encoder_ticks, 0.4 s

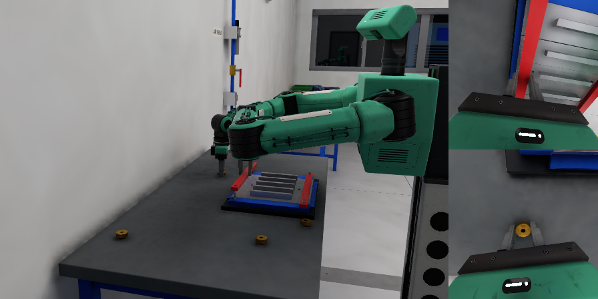R joints 81 32 -93 83 83 -81 -139, 662 -173 864, 0 0 -100, -18 98 0, 31. L joints 81 20 -86 102 81 -93 -9, 528 3 928, 0 1 -100, -100 1 0, 24. Torso joints 630. Base. Camera 251 1453 1356, 23 -95 -23, -97 -24 1
2966,2416,995,2995,2991,1122,470,31,2965,2271,1065,3205,2971,993,1948,24,630,0,0,2048

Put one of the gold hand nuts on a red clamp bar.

2966,2416,996,2996,2991,1122,470,17,2956,2267,1058,3202,2957,1000,1949,0,630,0,0,2048
